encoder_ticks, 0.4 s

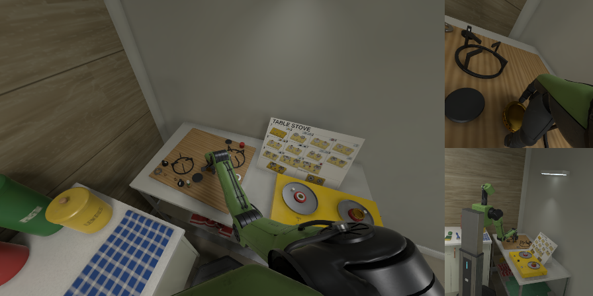R joints 21 -4 77 -62 -7, 605 -111 884, 0 0 -100, 99 12 0, 45, tips 15 6 124, 15 88 126, 6 43 74, -10 40 66. Torso joints 830. Base. Head -18 48. Camera 125 -25 1583, 64 -21 -74, -31 -95 0
2286,2000,2929,1347,1972,45,15,6,124,15,88,126,6,43,74,-10,40,66,830,0,0,2048,1843,2594

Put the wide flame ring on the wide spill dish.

2286,2000,2929,1347,1972,31,15,14,124,15,79,126,6,43,74,-10,40,66,830,0,0,2048,1843,2594
